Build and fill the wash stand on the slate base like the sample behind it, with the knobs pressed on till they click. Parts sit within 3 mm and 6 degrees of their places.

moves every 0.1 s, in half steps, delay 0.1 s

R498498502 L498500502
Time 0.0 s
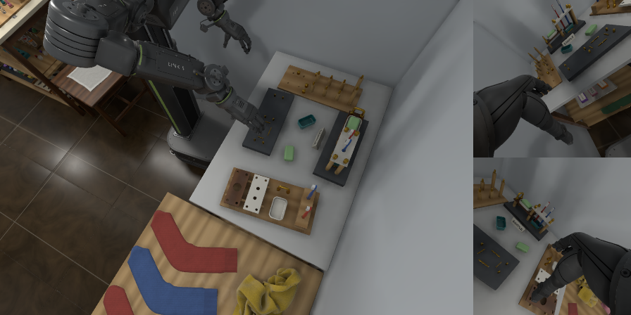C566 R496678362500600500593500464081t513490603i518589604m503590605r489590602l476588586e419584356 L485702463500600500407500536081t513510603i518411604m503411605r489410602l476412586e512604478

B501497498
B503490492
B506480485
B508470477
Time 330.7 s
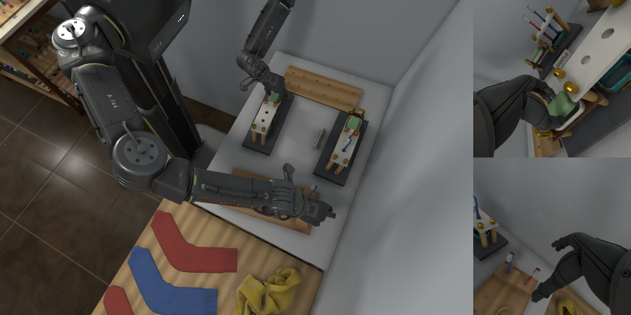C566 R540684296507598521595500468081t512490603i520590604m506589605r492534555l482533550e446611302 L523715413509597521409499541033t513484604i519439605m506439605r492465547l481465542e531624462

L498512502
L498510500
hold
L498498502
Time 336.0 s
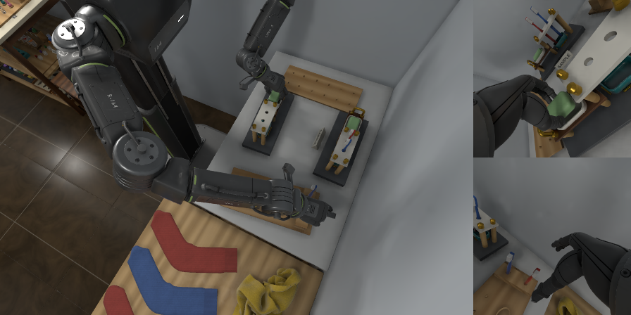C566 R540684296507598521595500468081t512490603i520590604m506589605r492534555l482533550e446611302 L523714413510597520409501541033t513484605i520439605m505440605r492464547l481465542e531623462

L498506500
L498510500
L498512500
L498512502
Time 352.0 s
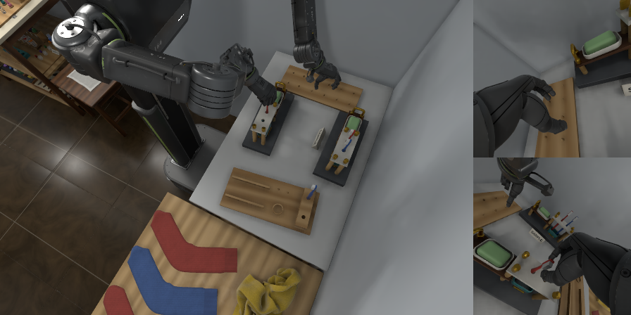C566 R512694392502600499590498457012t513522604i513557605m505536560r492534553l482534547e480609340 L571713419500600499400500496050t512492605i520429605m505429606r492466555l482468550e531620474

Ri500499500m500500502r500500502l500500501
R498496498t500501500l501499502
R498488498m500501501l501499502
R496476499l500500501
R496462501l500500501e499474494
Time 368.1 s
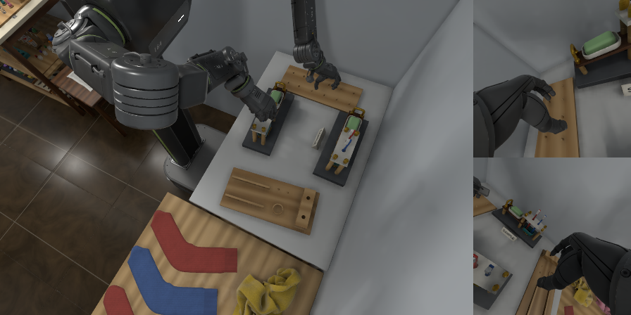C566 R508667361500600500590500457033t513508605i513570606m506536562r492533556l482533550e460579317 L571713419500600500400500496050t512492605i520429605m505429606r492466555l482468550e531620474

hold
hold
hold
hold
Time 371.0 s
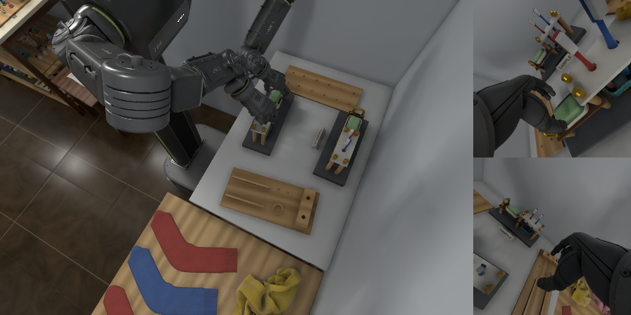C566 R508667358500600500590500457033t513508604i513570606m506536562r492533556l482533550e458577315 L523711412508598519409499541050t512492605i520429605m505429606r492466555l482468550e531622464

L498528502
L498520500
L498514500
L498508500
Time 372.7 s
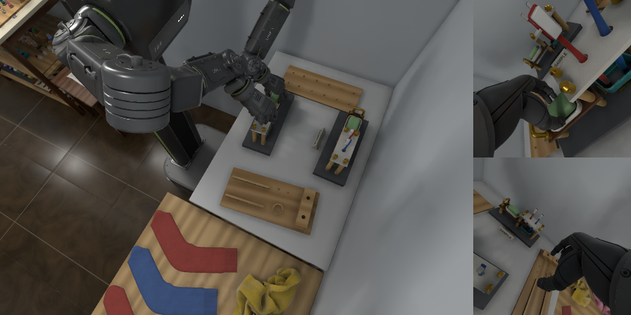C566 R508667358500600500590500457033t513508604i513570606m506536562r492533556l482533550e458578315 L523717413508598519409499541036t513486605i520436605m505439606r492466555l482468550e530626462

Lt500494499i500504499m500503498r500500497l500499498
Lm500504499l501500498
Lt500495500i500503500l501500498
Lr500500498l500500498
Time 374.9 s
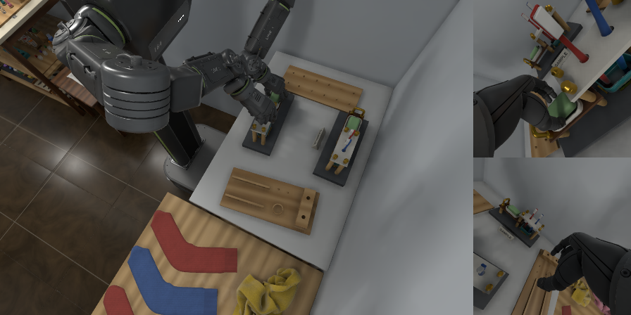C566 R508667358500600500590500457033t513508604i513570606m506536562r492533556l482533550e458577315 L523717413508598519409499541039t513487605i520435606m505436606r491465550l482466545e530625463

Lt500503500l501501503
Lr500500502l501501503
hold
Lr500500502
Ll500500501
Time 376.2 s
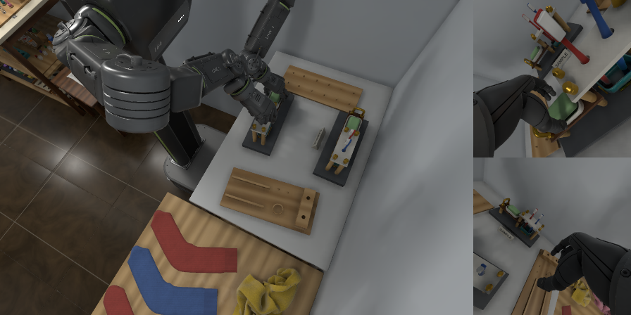C566 R508667358500600500590500457033t513508604i513570606m506536562r492533556l482533550e458577315 L523715413508598519409499541049t513492605i520430606m505430606r491466555l482467550e531625463

L504422513e511438520
L508406521e512418526
L511392529e508406537
L513382532e503402552
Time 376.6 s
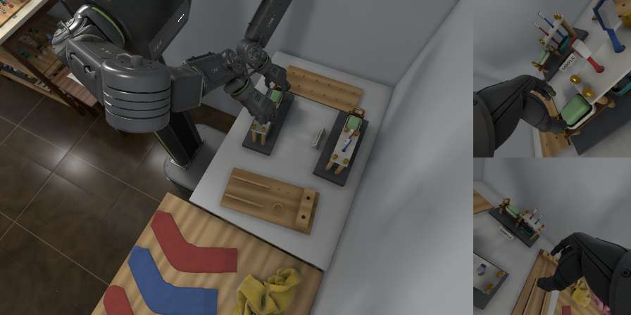C566 R508667358500600500590500457033t513508604i513570606m506536562r492533556l482533550e458577315 L523704414508598519409499541049t513492605i520430606m505430606r491466556l482467550e532615467

L512388535e494410562
L511402531
L508428523
L505454515
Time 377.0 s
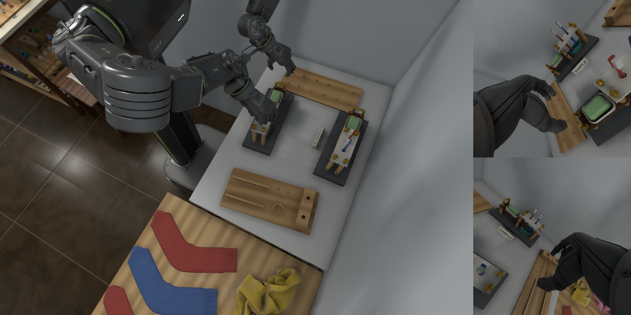C566 R508667358500600500590500457033t513508604i513570606m506536562r492533556l482533550e458577315 L526683420508598519409499541049t513492605i520430606m505430606r491466556l482467550e532598479

L501476508
hold
hold
hold
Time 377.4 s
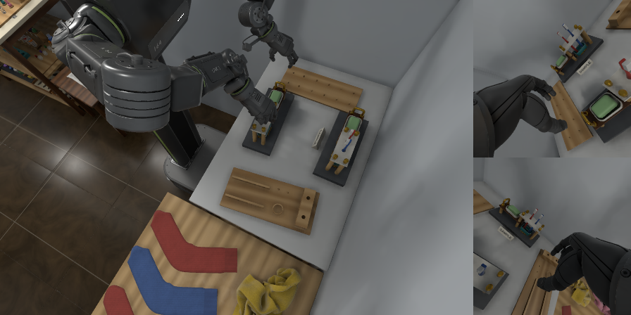C566 R508667359500600499590500457033t513508604i513570606m506536562r492533556l482533550e458577315 L527679422508598519409499541049t513492605i520430606m505430606r491466556l482467550e531596481

hold
hold
hold
hold
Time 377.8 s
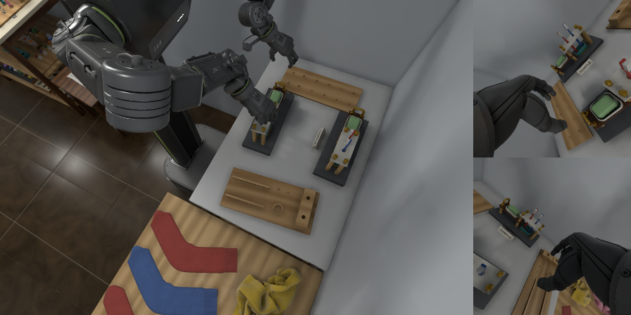C566 R508667358500600499590500457033t513508604i513570606m506536562r492533556l482533550e458577315 L527679422508598519409499541049t513492605i520430606m505430606r491466556l482467550e531596481

hold
hold
hold
hold
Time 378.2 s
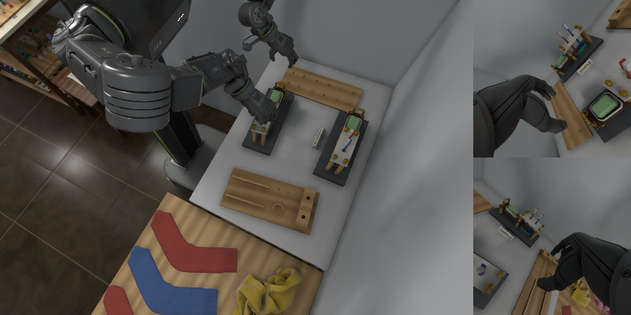C566 R508667358500600499590500457033t513508604i513570606m506536562r492533556l482533550e458577315 L527679422508598519409499541049t513492605i520430606m505430606r491466556l482467550e531596481

done
